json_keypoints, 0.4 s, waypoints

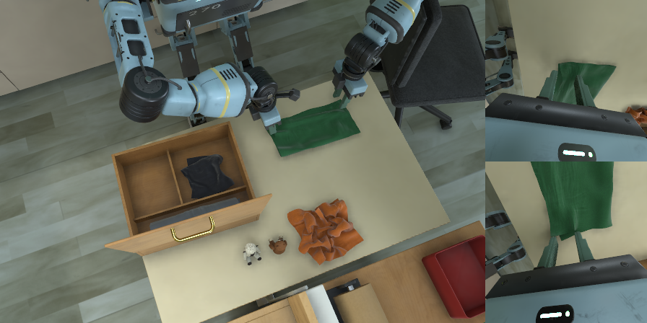R 425 33 836, 15 14 -98, 99 -1 15, 34. L 420 266 838, 14 -13 -98, 99 -1 14, 34. Base. Camera 902 -242 2017, -31 13 -94, 35 94 1
{"right": {"points": [407.7, 16.5, 953.5, 399.0, 33.2, 832.0, 452.0, 32.7, 839.9]}, "left": {"points": [403.8, 281.5, 955.7, 446.8, 265.5, 841.6, 393.7, 266.0, 834.1]}, "base": [0.0, 0.0, 0.000]}

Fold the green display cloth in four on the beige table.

{"right": {"points": [406.0, 16.1, 996.8, 396.5, 31.7, 875.2, 449.6, 32.2, 882.9]}, "left": {"points": [404.7, 279.5, 993.7, 446.7, 263.6, 879.3, 393.6, 265.5, 872.1]}, "base": [0.1, 0.0, 0.000]}
